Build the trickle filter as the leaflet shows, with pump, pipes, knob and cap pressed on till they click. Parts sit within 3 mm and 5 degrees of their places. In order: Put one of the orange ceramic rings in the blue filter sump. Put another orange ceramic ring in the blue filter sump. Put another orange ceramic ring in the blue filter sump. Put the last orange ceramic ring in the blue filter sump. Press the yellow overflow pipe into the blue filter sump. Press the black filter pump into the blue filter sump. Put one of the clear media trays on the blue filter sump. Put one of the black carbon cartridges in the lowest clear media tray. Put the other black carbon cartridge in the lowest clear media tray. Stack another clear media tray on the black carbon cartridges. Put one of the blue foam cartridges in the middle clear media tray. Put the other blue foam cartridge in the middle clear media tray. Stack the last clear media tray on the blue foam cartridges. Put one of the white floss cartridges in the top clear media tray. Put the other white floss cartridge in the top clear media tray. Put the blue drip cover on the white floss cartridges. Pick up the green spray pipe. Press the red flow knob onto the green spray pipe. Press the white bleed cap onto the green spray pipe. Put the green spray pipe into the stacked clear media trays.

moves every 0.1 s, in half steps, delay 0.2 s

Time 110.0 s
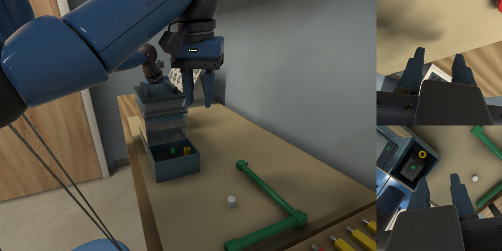C524 R510535348505599512591500460032e451506293 L474565449517590539409500540042e398509382

R579548431487546506500
R574548430488544508500
R575550432490544509500
R575552432492544509500
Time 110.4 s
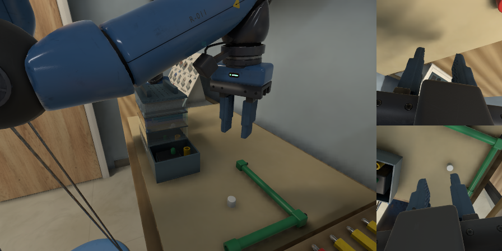C524 R527545332501600501572500430032e460504293 L474565449517590539409500540042e398509382

R570554436492540509500
R564554442492538509500
R547548458495528506500
R528536475497516503500
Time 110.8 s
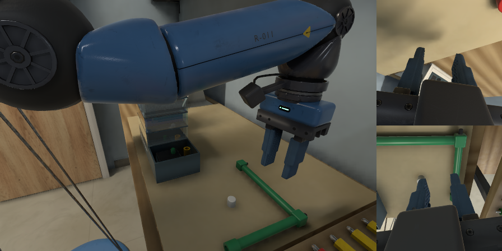C524 R545559316491599496543500410032e475498293 L474565449517590539409500540042e398509382

R511520488498508501500
hold
R500500500
hold
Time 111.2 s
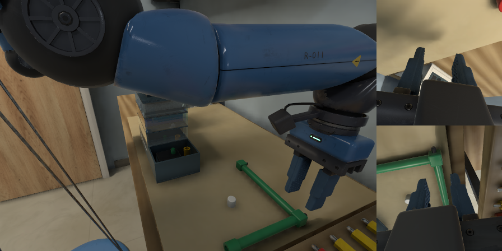C524 R549564313489599495536499407032e479496293 L475565449517590539409500540042e398509382

B499500500
B490500500
B475500501
L493496498 B462500501
